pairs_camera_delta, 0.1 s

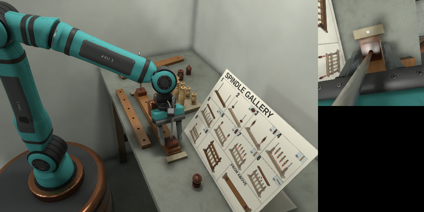R 45 121 928, 13 94 31, -93 23 -29, 57. Camera 718, 0 -79 -61

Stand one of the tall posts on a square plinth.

position x=-6 y=-44 z=-29
